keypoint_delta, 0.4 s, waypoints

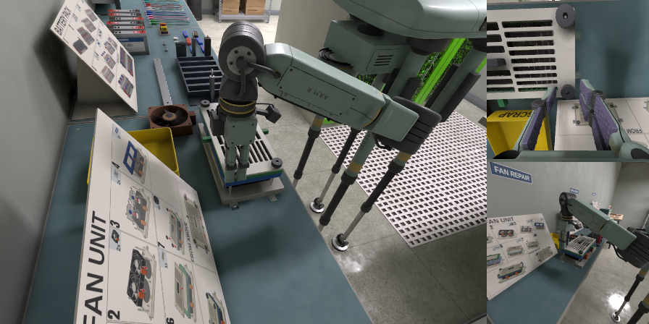R 14 398 392, 0 100 0, 28 0 -96, 42. Base. Camera 513, 7 70 71, 100 -9 0

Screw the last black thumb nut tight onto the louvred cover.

R500474504488499498506500505 B499500500
